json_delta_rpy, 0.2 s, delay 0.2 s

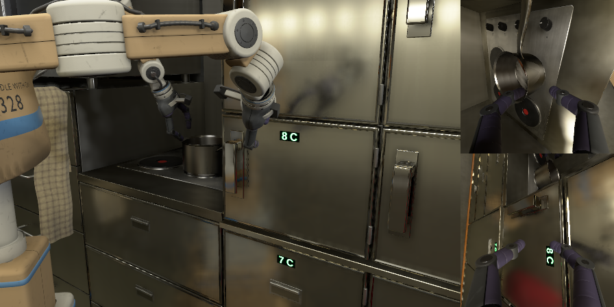R 594 -66 1131, 21 80 -57, 48 42 77, 41, tips 0 -29 146, 0 29 147. L 445 357 1063, 38 41 -83, -46 -70 -55, 40, tips 0 28 146, 0 -28 147. Camera 408 -877 1275, 14 96 -23, 99 -15 -1

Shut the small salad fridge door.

{"done": true}
